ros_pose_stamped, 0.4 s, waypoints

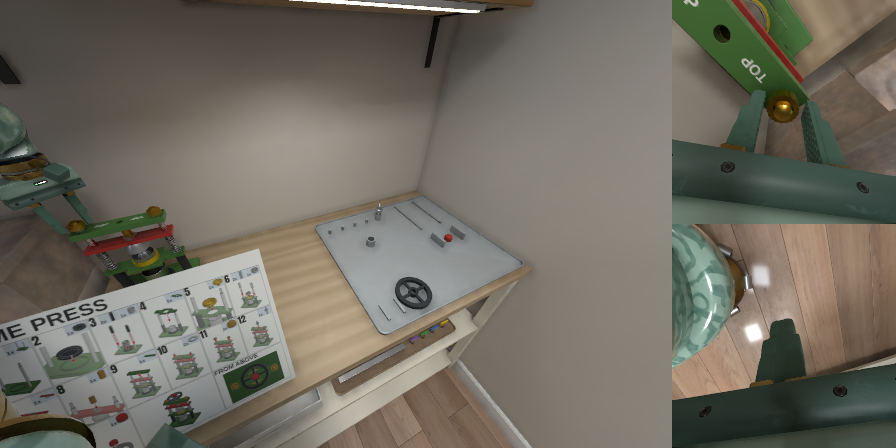R 151 -289 466, 19 -5 -98, 66 -73 17, 0. L 317 732 1103, -1 0 -100, -99 12 1, 36. Base. Head 20 38. Camera 136 30 1419, 74 27 -61, 34 -94 0
right_pose: {position: {x: 0.1508, y: -0.2894, z: 0.4659}, orientation: {x: 0.927, y: 0.361, z: 0.082, w: 0.058}}
right_gripper: {position: 0.0000}
left_pose: {position: {x: 0.3166, y: 0.7316, z: 1.1031}, orientation: {x: 0.663, y: -0.749, z: -0.003, w: 0.005}}
left_gripper: {position: 0.0358}
base: {forward: 0.0000, left: 0.0000, turn_left: 0.000}
head: {pan: 0.348, tilt: 0.662}

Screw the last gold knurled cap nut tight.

right_pose: {position: {x: 0.1508, y: -0.2896, z: 0.4658}, orientation: {x: 0.927, y: 0.361, z: 0.082, w: 0.058}}
left_pose: {position: {x: 0.3167, y: 0.7312, z: 1.1030}, orientation: {x: 0.844, y: -0.536, z: -0.002, w: 0.006}}
left_gripper: {position: 0.0168}
base: {forward: -0.0001, left: 0.0001, turn_left: 0.000}
